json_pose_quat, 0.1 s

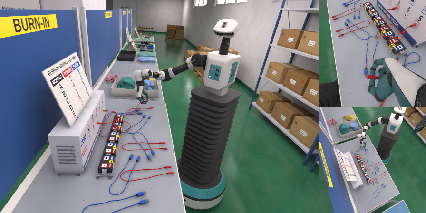R 398 -360 969, -42 46 -78, 89 6 -45, 0, tips 18 35 106, 24 55 107, 7 45 62, -10 43 56, -22 41 51. Base. Camera 1372 599 1619, -68 -58 -44, -67 74 8
{"arm": {"position": [0.398, -0.360, 0.969], "rotation": [0.330, -0.685, -0.649, -0.005], "gripper": 0.000, "thumb": [0.018, 0.035, 0.106], "index": [0.024, 0.055, 0.107], "middle": [0.007, 0.045, 0.062], "ring": [-0.010, 0.043, 0.056], "little": [-0.022, 0.041, 0.051]}, "base": [0.000, 0.000, 0.000]}

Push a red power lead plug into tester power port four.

{"arm": {"position": [0.425, -0.359, 0.987], "rotation": [0.325, -0.772, -0.546, -0.006], "thumb": [0.020, 0.051, 0.097], "index": [0.022, 0.041, 0.098]}}
